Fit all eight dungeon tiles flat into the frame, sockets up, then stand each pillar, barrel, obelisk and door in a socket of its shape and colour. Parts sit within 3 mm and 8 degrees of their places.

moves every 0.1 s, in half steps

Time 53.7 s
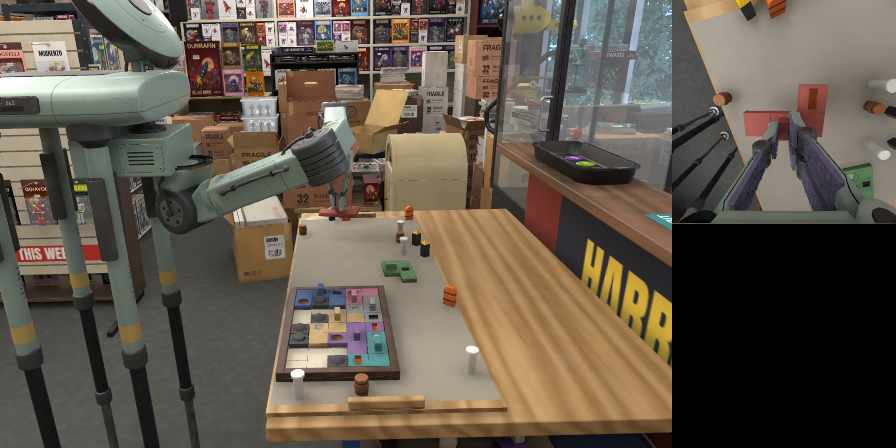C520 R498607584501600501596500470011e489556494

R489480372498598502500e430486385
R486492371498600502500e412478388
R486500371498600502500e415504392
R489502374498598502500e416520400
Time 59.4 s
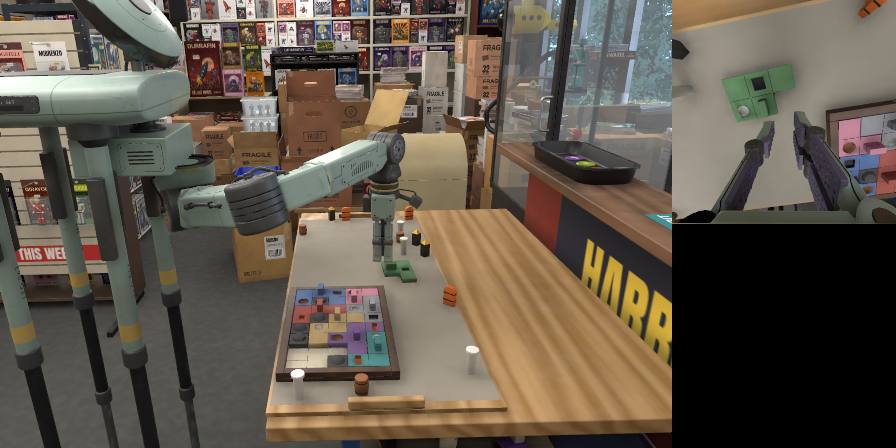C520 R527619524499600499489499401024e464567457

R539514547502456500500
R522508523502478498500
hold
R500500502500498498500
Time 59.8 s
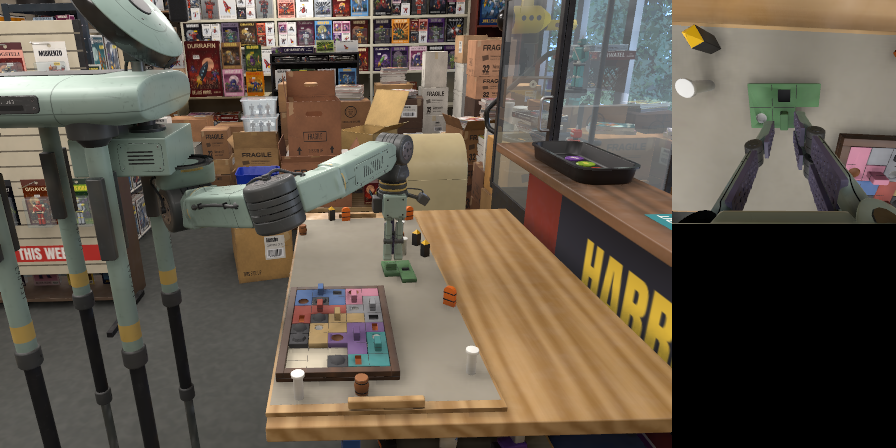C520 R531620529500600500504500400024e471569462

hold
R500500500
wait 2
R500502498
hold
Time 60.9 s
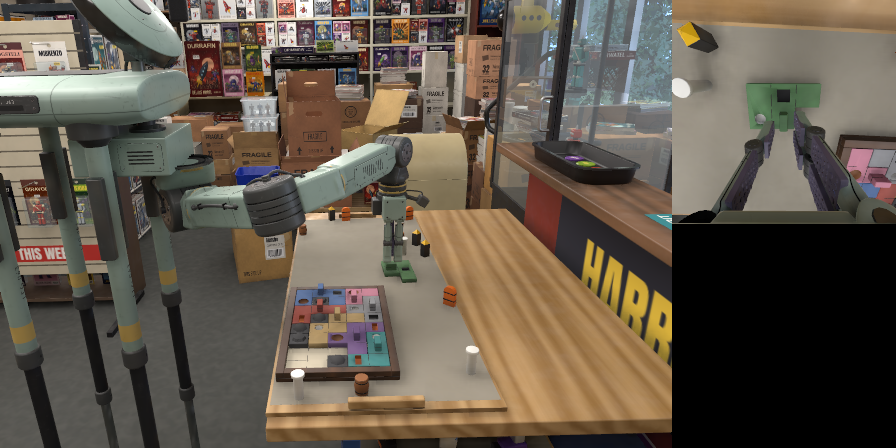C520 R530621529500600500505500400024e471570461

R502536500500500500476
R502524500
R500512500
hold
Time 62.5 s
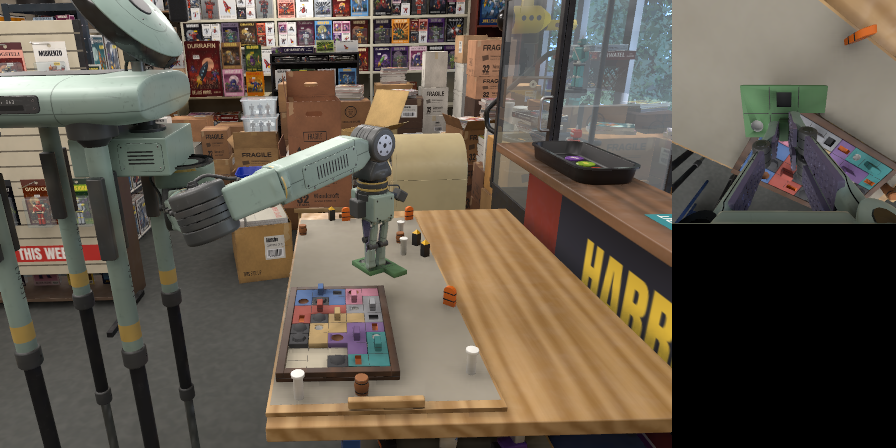C520 R515611494500600500556500417011e441567445

R444500375500442500500e389490475
R444500375500442500500e400502481
R444500373498440500500e399492489
R444502373498440500500e410500494
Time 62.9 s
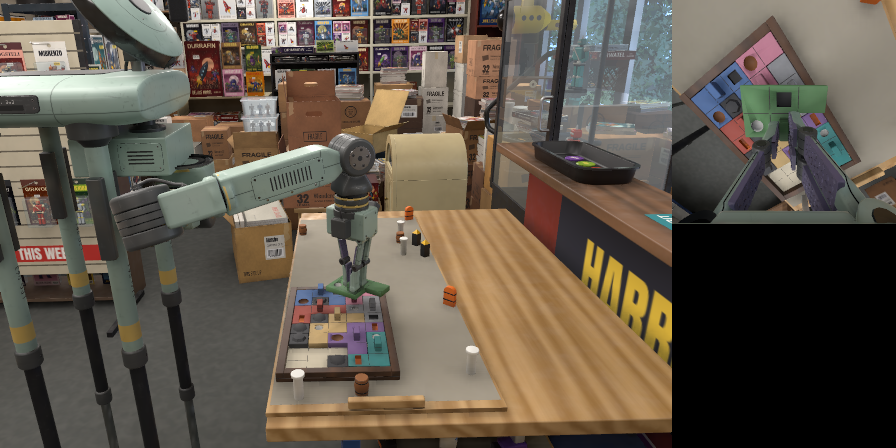C520 R504611468501600500584500446011e419566441

R444508373498440500500e419510496
R445518377500442500500e427508501
R448528385498446500500e438506503
R456530399498454500500
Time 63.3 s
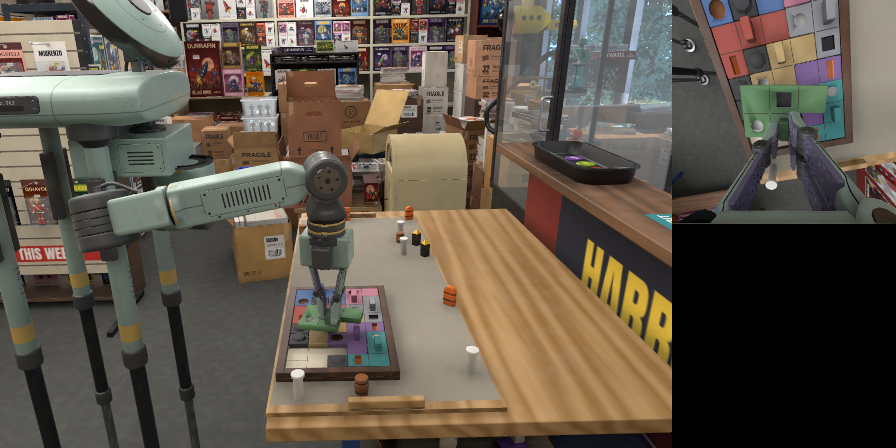C520 R494613446500600501598500479011e403568440

R472532434498468500500
R484532462500480500500
R496524486
R499512496
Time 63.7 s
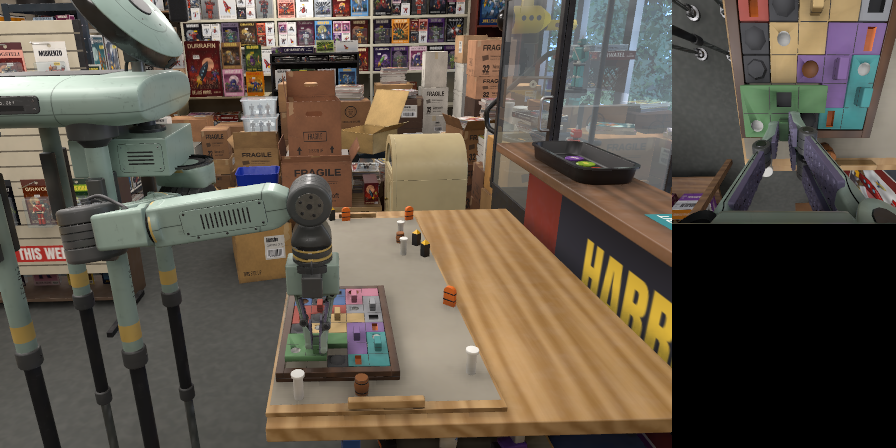C520 R488620433500600500600500500011e399572440

R500504502
hold
hold
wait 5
R500502502
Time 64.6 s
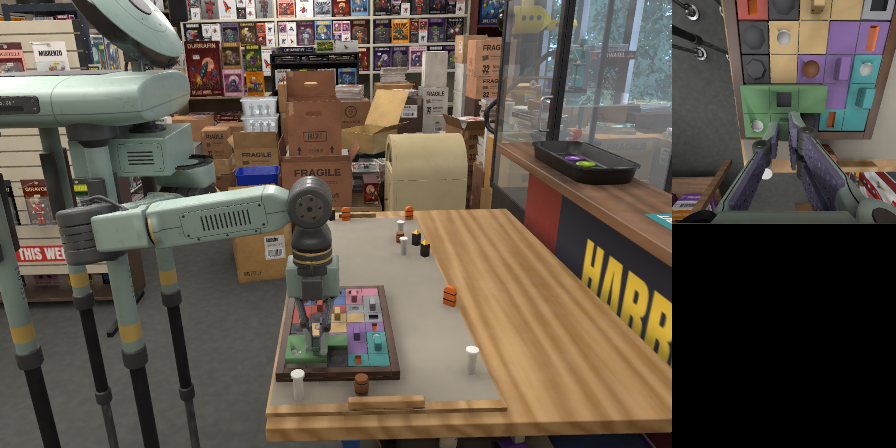C520 R488621433500600500600500500011e399573440

R500504502
R500508500
R500510500
R498510500
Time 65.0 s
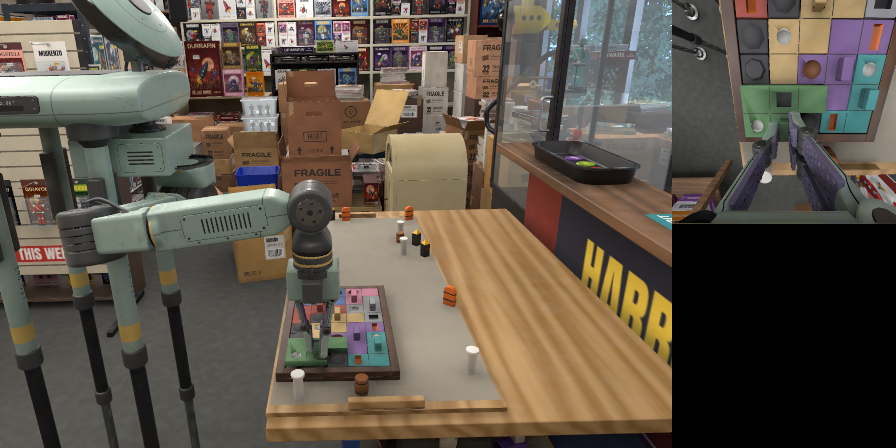C520 R488622434500600500600500500011e399573440

R500508500
R500508500
R500510500
R500510500
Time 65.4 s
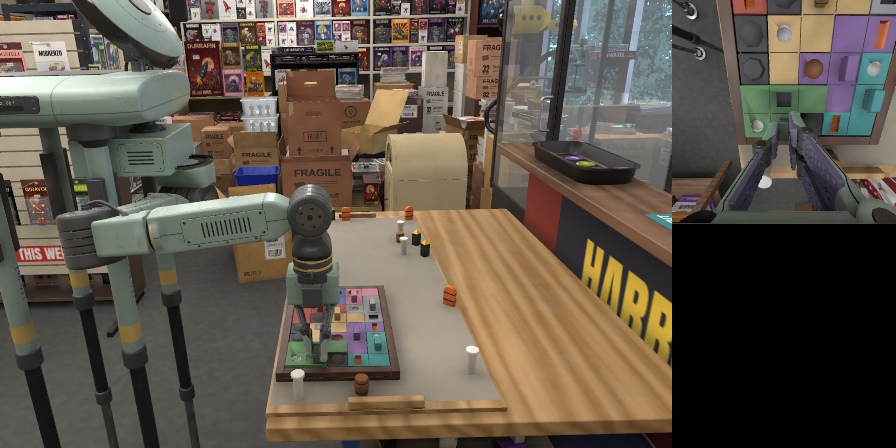C520 R488624433500600500600500500011e399574440

R500510500
R500508500
hold
hold
R500502500500500500510
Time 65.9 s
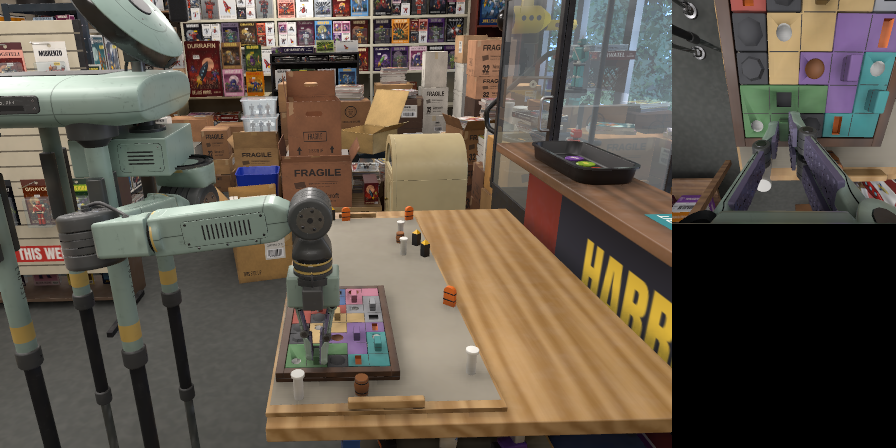C520 R488625434500600500600500500011e399575440

R500502500500500500507
hold
hold
R500492500
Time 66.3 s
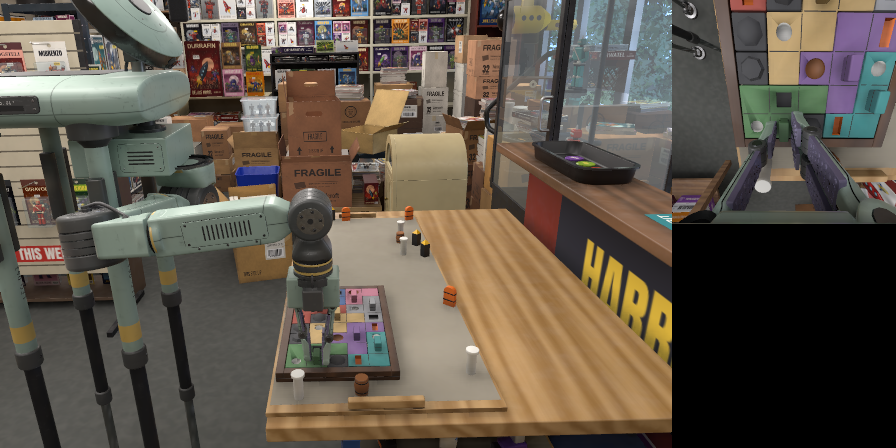C520 R488626434500600500600500500018e399575440

R500480500
R507466493
R522456483
R549466460500500500516
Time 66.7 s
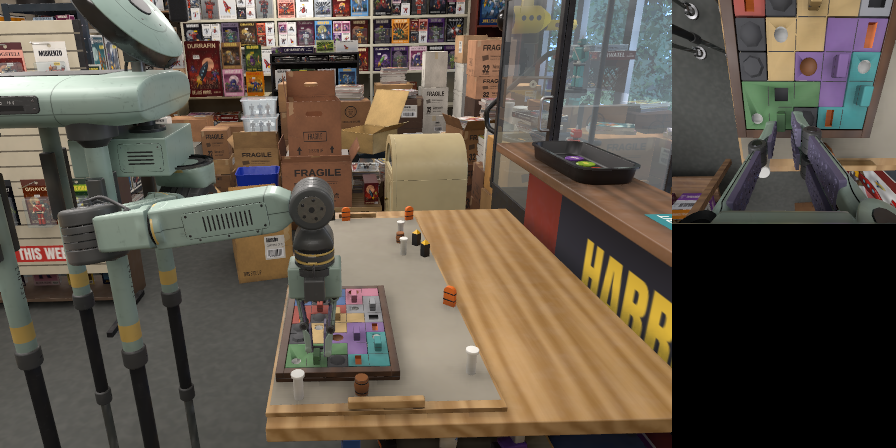C520 R490619432500600500600500500018e401572440

R580494431
R586516426
R568522443
R536514468498500500500
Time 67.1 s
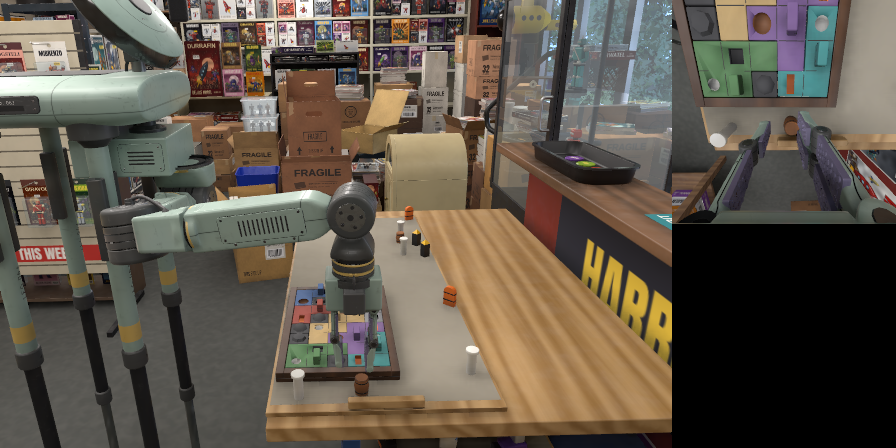C520 R504620420500600501600500500034e418572439

R512506488
R503502495
hold
hold
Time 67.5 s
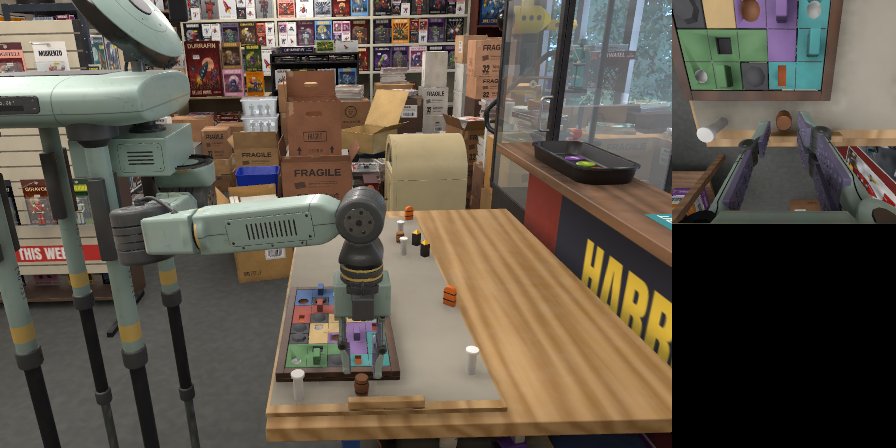C520 R507621418500600500600500500034e420573439

R500508500
R500518500
R500528500
R500532500500500500476
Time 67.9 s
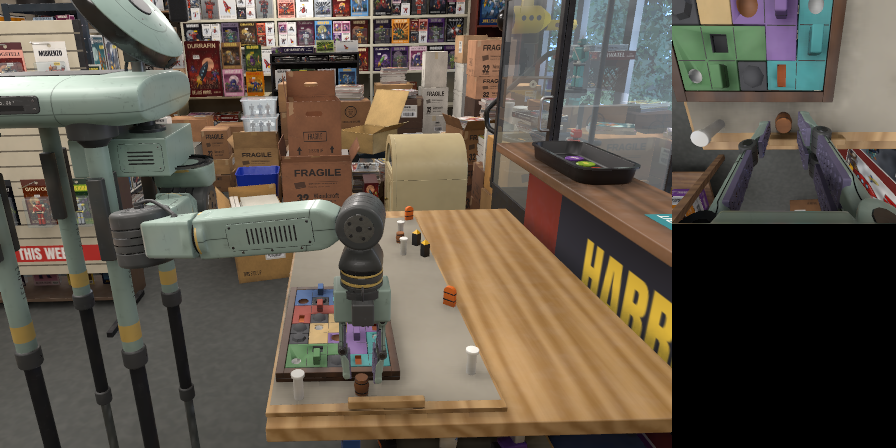C520 R507624418500600500600500500034e420574439

R500524500
R500512500
hold
R500500500
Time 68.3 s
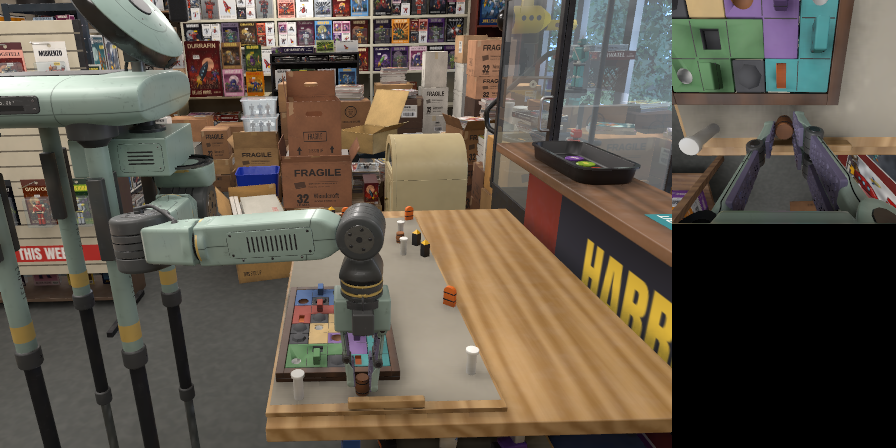C520 R507627418500600500600500500022e420576439

hold
hold
R500484500
R497468507
